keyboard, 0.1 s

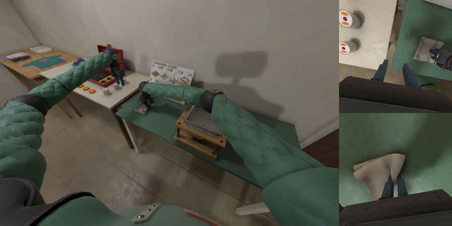R -183 668 717, -2 100 2, 83 2 -55, 10. L -385 477 795, 0 100 0, 87 0 -50, 41. Base. Camera 682, 0 71 70, 100 0 0

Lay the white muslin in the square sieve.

R> r4 x5
